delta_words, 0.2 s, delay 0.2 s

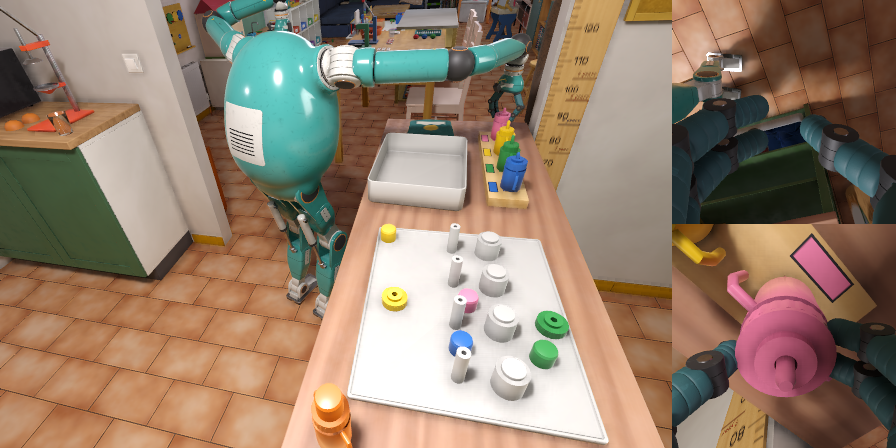R 579 531 1291, 1 100 1, -57 0 82, 47, tips 0 -32 145, 12 32 146, -12 31 146. L -243 378 1742, -1 100 -1, 56 1 83, 19, tips 0 19 145, 12 -17 147, -12 -17 147. Base. Camera 1475, -4 61 79, 100 6 0

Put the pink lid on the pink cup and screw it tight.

R left 2 down 3 near 1 cw 14 close 15t500539483i500468489m500471491 L right 0 close 1t500500500i500500500m500501500 B500500500
